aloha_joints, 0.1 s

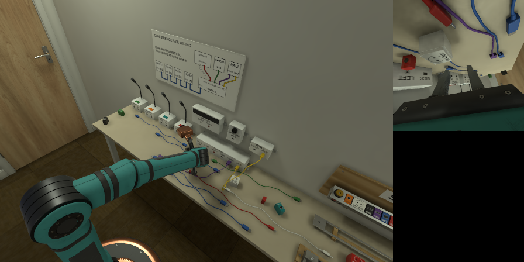R joints -4 -1 118 55 57 -100, 653 189 67, 21 70 -68, -96 28 -1, 40. Base. Camera 180 -367 880, 53 54 -65, 74 -67 5
[-0.062, -0.016, 2.067, 0.952, 0.996, -1.740, 0.36, 0.000, 0.000, 0.000]

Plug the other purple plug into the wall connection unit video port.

[-0.120, 0.001, 2.049, 0.920, 1.135, -1.844, 0.36, 0.000, 0.000, 0.000]
